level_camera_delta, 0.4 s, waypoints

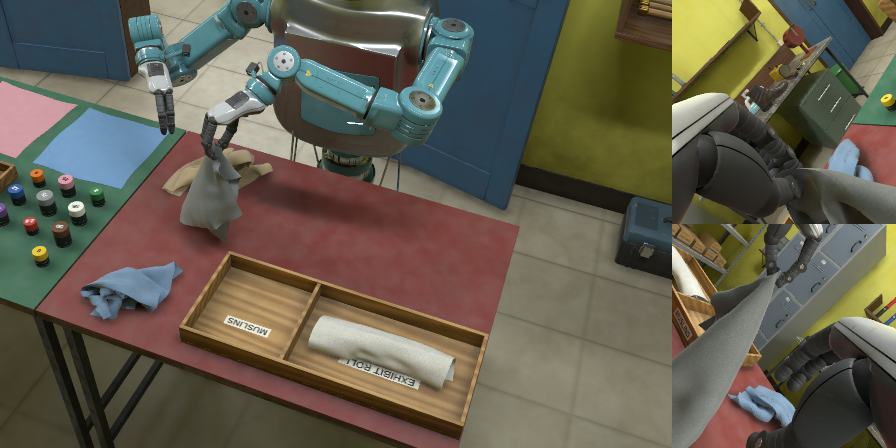R -313 1052 1349, 11 91 -40, 24 -42 -88, 52, tips 15 13 124, 21 80 125, 4 81 125. L -187 990 1191, -26 94 -22, 71 34 62, 0, tips 14 -42 123, 21 -54 124, 4 -55 125. Base. Camera 2025, 4 70 71, 100 -6 0

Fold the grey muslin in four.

R500500500500500500501t500499500i500500500m500500500 L546445500503487497500t502490496i499507497m500503499 B500501500
